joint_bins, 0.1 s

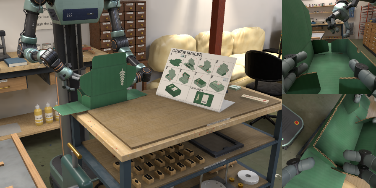R joints -13 14 112 48 -87 -33, 377 -159 99, 13 58 -81, 74 49 47, 45, tips 0 -32 130, 12 30 130, -12 30 130. L joints 7 4 61 88 -88 -28, 422 36 93, 2 -99 -11, -99 -1 -11, 75, tips 0 45 146, 12 -47 147, -12 -47 147. Torso joints 911. Base. Camera 1881 -805 636, -77 55 -33, 58 82 0

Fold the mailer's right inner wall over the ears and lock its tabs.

122 141 128 138 139 114 92 128 128 128 128 128 128 128 128 128 128 128 128 128 128 128 160 128 128 128 128 128 128 128 128 128 128 128 128 128
